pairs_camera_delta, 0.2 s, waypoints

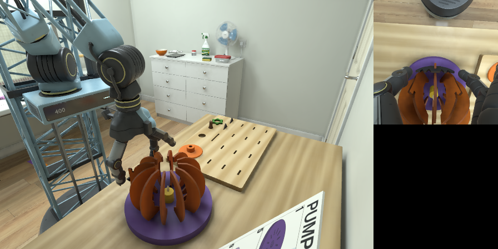R -139 113 607, 2 88 48, 55 -41 73, 103, tips 0 -65 176, 30 125 157, 0 62 178, -30 124 157. Camera 475, -1 -89 -46

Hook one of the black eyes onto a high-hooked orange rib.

position x=-4 y=-17 z=-6 rotation rx=+0.0 ry=+0.0 rz=+0.1 grip=+1 thumb thumb_x=+0 thumb_y=-1 thumb_z=+0 index index_x=+0 index_y=+0 index_z=+0 middle middle_x=+0 middle_y=+0 middle_z=+0 ring ring_x=+0 ring_y=+0 ring_z=+0
